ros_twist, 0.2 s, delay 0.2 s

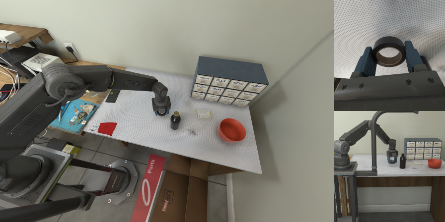R 430 -374 811, 0 0 -100, 37 -93 0, 56. Camera 88 -484 1373, 53 12 -84, 23 -97 0

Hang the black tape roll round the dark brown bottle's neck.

twist: {linear: {x: -0.004, y: -0.002, z: 0.002}, angular: {x: 0.00, y: 0.00, z: 0.00}}
gripper: {position: 0.040}
